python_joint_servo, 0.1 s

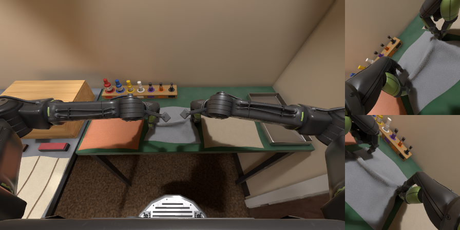R joints 71 42 -88 117 39 -70 68, 467 -100 40, -1 0 -100, 97 25 0, 0, tips 13 45 123, 23 47 125, 6 55 125, -10 43 56, -22 41 51. L joints 76 39 -96 117 38 -68 73, 462 80 38, 1 0 -100, -96 28 -1, 29, tips 15 -16 124, 15 -78 125, 6 -43 74, -10 -40 66, -21 -39 59. Torso joints 383. Base. Head 0 52. Camera 98 0 545, 62 0 -79, 0 -100 0
right.servo_j([1.240, 0.738, -1.543, 2.040, 0.676, -1.216, 1.180])
right.gripper.move(0.000)
right.move_thumb(0.013, 0.045, 0.123)
right.move_index(0.023, 0.047, 0.125)
right.move_middle(0.006, 0.055, 0.125)
right.move_ring(-0.010, 0.043, 0.056)
right.move_little(-0.022, 0.041, 0.051)
left.servo_j([1.331, 0.684, -1.668, 2.045, 0.662, -1.190, 1.271])
left.gripper.move(0.029)
left.move_thumb(0.015, -0.016, 0.124)
left.move_index(0.015, -0.078, 0.125)
left.move_middle(0.006, -0.043, 0.074)
left.move_ring(-0.010, -0.040, 0.066)
left.move_little(-0.021, -0.039, 0.059)
torso.move(0.383)
base.move(0.000, 0.000, 0.000)
head.move(0.001, 0.906)

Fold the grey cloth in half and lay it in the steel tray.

right.move_thumb(0.018, 0.064, 0.115)
right.move_index(0.020, 0.039, 0.121)
right.move_middle(0.006, 0.048, 0.121)
right.move_little(-0.021, 0.041, 0.051)
left.servo_j([1.323, 0.667, -1.668, 2.049, 0.640, -1.211, 1.296])
left.gripper.move(0.014)
left.move_thumb(0.016, -0.031, 0.122)
left.move_index(0.017, -0.060, 0.122)
left.move_middle(0.006, -0.043, 0.072)
left.move_ring(-0.010, -0.040, 0.064)
left.move_little(-0.021, -0.039, 0.058)
head.move(-0.001, 0.905)
